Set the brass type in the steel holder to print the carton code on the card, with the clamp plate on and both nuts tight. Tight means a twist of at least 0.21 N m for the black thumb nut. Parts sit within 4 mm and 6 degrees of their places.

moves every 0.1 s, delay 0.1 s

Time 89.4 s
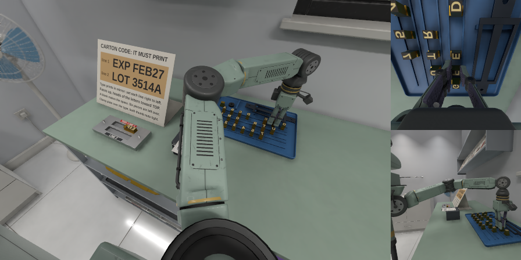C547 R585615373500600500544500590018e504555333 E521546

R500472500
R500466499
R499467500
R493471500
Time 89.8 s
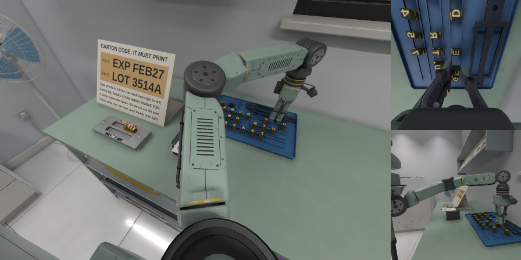C547 R585606373500600500544500590017e504551332 E521546

R483475499
R468480499
R454483499
R443489498
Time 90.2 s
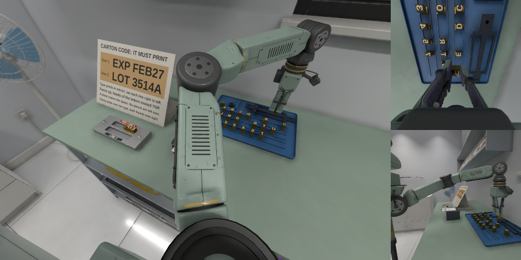C547 R578595373500600501544499590017e499546330 E521546

R438494498
R434497498e446494481
R436499498
R435500497
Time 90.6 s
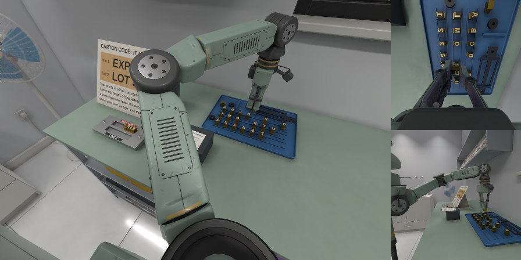C547 R553592372501600501544499590017e477543324 E521546

R435501498
R434500498
R434500498
R436500498
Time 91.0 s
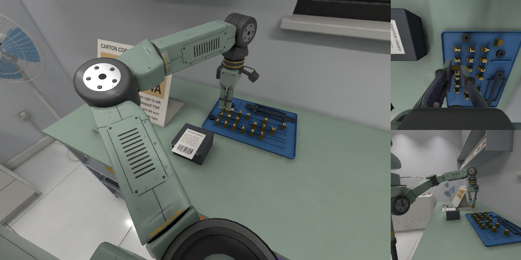C547 R526592371501600500544499590017e457543314 E521546

R436500498
R436500498
R435500498
R436500498
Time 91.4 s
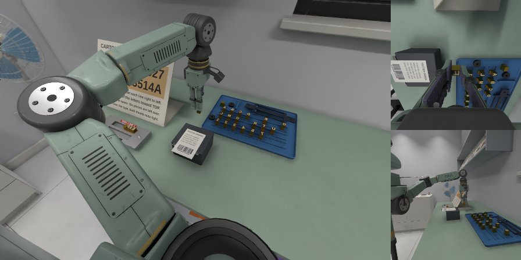C547 R499592371501600500544500590017e442546302 E521546

R436500498
R436502497500501501500
R436504498
R435508498e485506477
